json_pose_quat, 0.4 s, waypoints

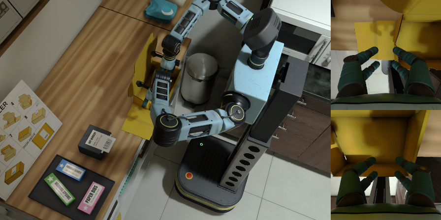R 423 -47 111, 0 -1 -100, 3 -100 1, 40, tips 19 -28 131, 19 28 131, -19 28 131, -19 -28 131. L 428 161 128, 19 0 -98, 2 -100 0, 30, tips 19 22 131, 19 -24 131, -19 -22 130, -19 22 130. Base. Camera 132 992 1520, 13 -51 -85, -92 -38 8
{"right": {"position": [0.423, -0.047, 0.111], "rotation": [0.003, 1.000, 0.015, 0.000], "gripper": 0.040, "thumb": [0.019, -0.028, 0.131], "index": [0.019, 0.028, 0.131], "middle": [-0.019, 0.028, 0.131], "ring": [-0.019, -0.028, 0.131]}, "left": {"position": [0.428, 0.161, 0.128], "rotation": [0.001, 0.995, 0.012, 0.095], "gripper": 0.030, "thumb": [0.019, 0.022, 0.131], "index": [0.019, -0.024, 0.131], "middle": [-0.019, -0.022, 0.130], "ring": [-0.019, 0.022, 0.130]}, "base": [0.000, 0.000, 0.000]}

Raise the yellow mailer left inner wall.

{"right": {"position": [0.421, -0.040, 0.046], "rotation": [0.001, 1.000, 0.015, 0.001], "thumb": [0.019, -0.029, 0.131]}, "left": {"position": [0.404, 0.219, 0.119], "rotation": [0.095, 0.995, 0.013, 0.003], "thumb": [0.019, 0.023, 0.131], "ring": [-0.019, 0.022, 0.131]}}
